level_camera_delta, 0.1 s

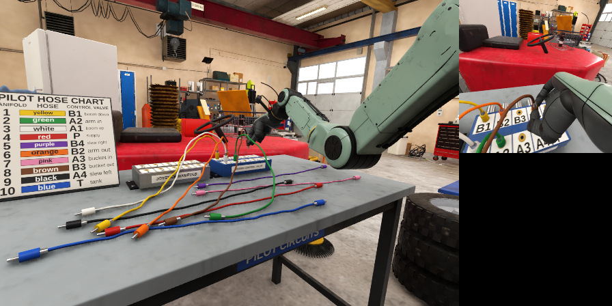R 84 135 973, -49 87 3, -1 -4 100, 2, tips 22 40 129, 24 69 132, 8 54 75, -13 52 67. Camera 1100, 1 18 98, 100 -4 0

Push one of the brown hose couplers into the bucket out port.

R466505513497504514498t503522487i505478486m500500500r500499500
